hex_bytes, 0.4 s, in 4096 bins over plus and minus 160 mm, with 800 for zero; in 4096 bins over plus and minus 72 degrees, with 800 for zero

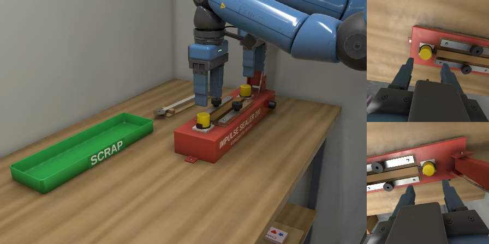R 190 279 1008, 1 100 0, 53 -1 85, 60. L 55 286 814, 0 100 0, 53 0 85, 60. Camera 428, 0 40 92, 100 1 0

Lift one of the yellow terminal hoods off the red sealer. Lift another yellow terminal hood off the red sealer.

88C7FF8528008008005C98008018008008008005C9
